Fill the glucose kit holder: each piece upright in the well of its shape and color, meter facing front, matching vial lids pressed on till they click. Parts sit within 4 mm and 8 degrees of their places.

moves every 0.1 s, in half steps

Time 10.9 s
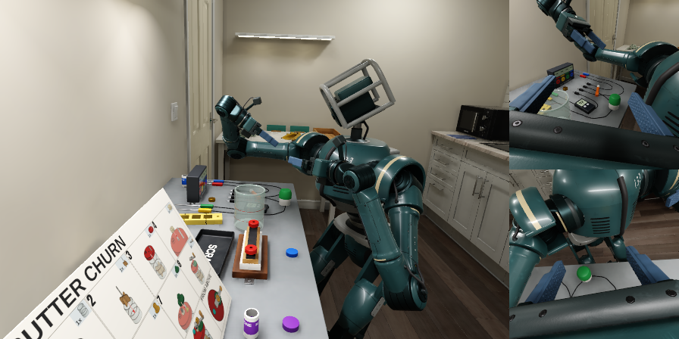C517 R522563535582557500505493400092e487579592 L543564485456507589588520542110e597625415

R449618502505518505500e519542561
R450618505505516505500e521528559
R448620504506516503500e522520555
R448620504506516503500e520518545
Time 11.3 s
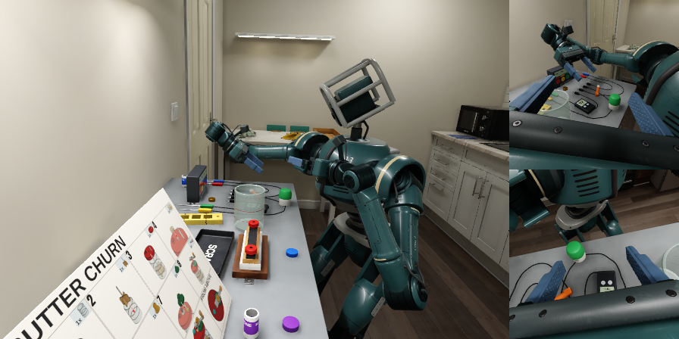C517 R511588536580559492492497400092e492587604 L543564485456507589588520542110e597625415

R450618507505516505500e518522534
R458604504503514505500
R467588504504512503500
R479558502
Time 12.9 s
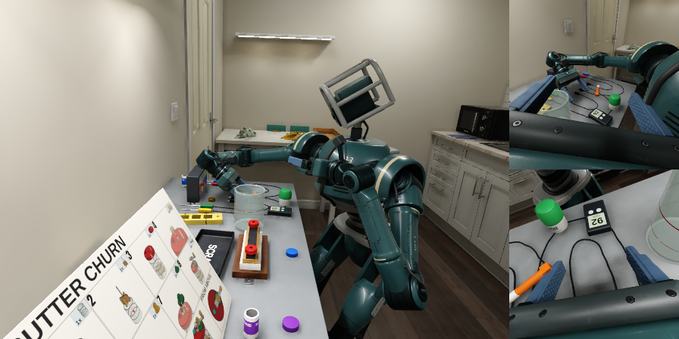C517 R503613536578561485481500402092e495593610 L543564485456507589588520542110e597625415

R554490476498498491500
R560504475498500489500
R553518478500500490500
R533524486499500494500
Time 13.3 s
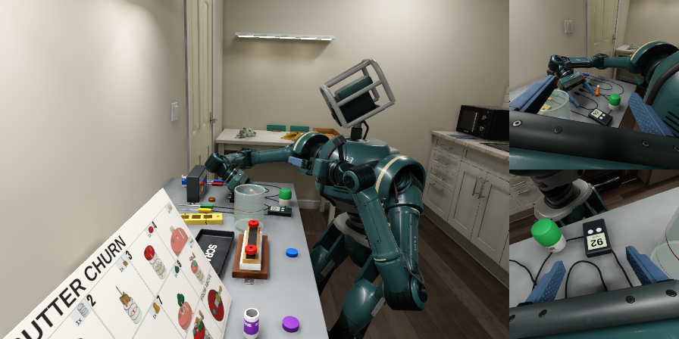C517 R514614531582555485481500402092e496596609 L543564485456507589588520542110e597625415

R516520493
R505512497
R500504500
hold
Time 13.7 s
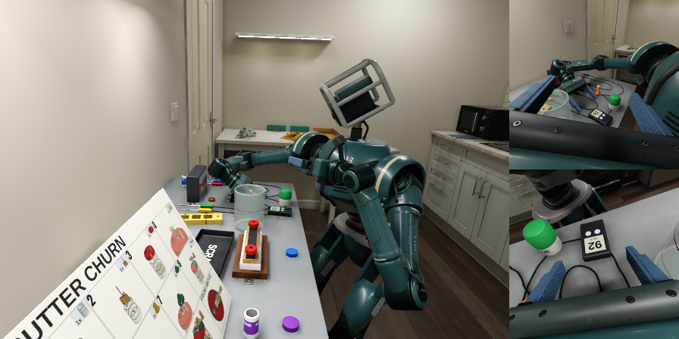C517 R516617530583554485482500402092e496598609 L543564485456507589588520542110e597625415

hold
R509502498500500500495
R520508494500500500486
R532514492
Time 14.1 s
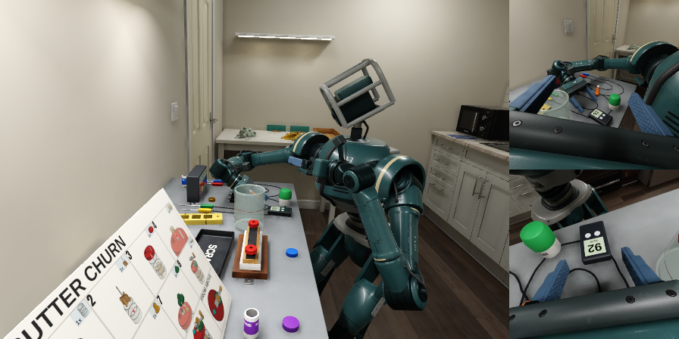C517 R519618529582554484482500402078e496598609 L543564485456507589588520542110e597625415

R538518491500498500489
R536522491
R528526493500500500495
R517522497
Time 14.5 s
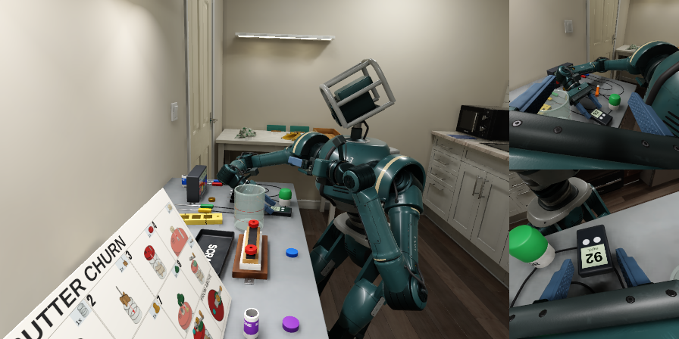C517 R525622528583554485482500402064e497601609 L543564485456507589588520542110e597625415

R511514498
R504508499
hold
R500500500
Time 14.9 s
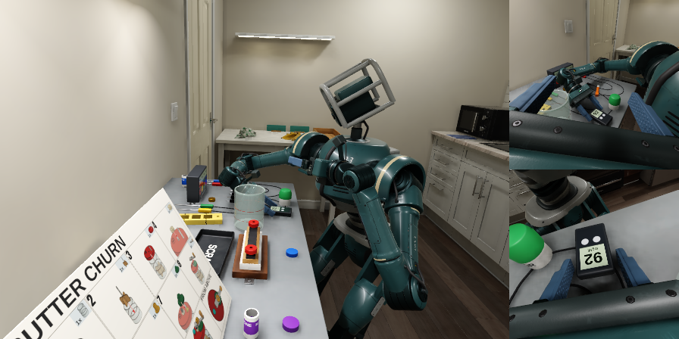C517 R526624528583554485482500402064e498601609 L543564485456507589588520542110e597625415

R500498500500500500480
hold
hold
hold
